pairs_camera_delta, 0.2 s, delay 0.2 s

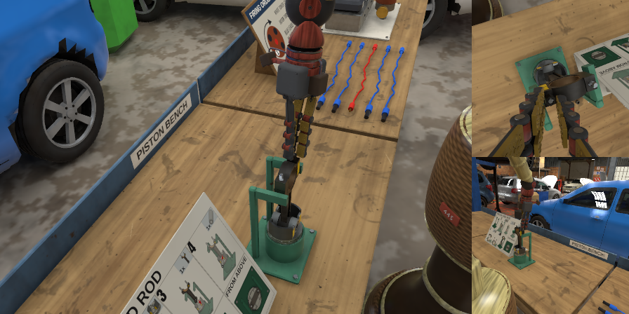R 115 -18 816, -3 86 50, -65 36 -67, 15. Base. Camera 814, -5 -76 -65

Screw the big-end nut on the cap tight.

position x=+0 y=+1 z=+0 rotation rx=-0.1 ry=-0.2 rz=-0.3 grip=-9 | base forward=+0 left=+0 turn_left=+0.0
